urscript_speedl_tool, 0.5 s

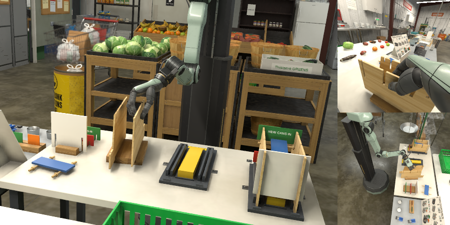R -81 451 1433, -3 87 -50, -99 -8 -9, 0, tips 21 50 148, 28 70 148, 6 66 150, -16 78 146. Base. Camera 624, 2 29 96, 100 -7 0

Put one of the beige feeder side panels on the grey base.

speedl(in_tool([0.022, 0.004, -0.040, 0.00, 0.00, 0.00]), a=5)
rq_move(255)
set_thumb([0.000, 0.000, 0.000])
set_index([0.000, 0.000, 0.000])
set_middle([0.000, 0.000, 0.000])
set_ring([0.000, 0.000, 0.000])
set_base([0.000, 0.000, 0.000])
